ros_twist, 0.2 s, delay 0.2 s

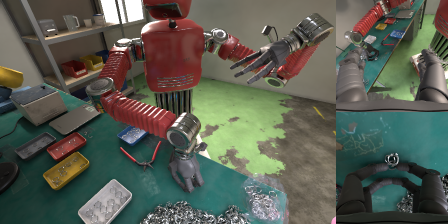R 665 -90 678, 0 0 -100, 89 45 0, 15, tips 18 -15 131, 18 16 131, -18 6 131, -18 -6 130. L 479 165 963, -8 -86 -50, -93 25 -29, 126, tips 18 74 147, 18 -74 147, -18 -74 147, -18 74 147. Camera 979 -168 1207, -81 10 -58, 17 98 -6

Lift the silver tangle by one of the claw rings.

right_twist: {linear: {x: 0.003, y: 0.000, z: -0.006}, angular: {x: 0.00, y: 0.00, z: 0.00}}
right_gripper: {position: 0.007}
right_thumb: {thumb_x: 0.000, thumb_y: 0.000, thumb_z: 0.000}
right_index: {index_x: 0.000, index_y: 0.000, index_z: 0.000}
right_middle: {middle_x: 0.000, middle_y: 0.000, middle_z: 0.000}
right_ring: {ring_x: 0.000, ring_y: 0.000, ring_z: 0.000}
left_twist: {linear: {x: 0.000, y: 0.000, z: 0.000}, angular: {x: 0.00, y: 0.00, z: 0.00}}
left_gripper: {position: 0.126}
left_thumb: {thumb_x: 0.000, thumb_y: 0.000, thumb_z: 0.000}
left_index: {index_x: 0.000, index_y: 0.000, index_z: 0.000}
left_middle: {middle_x: 0.000, middle_y: 0.000, middle_z: 0.000}
left_ring: {ring_x: 0.000, ring_y: 0.000, ring_z: 0.000}
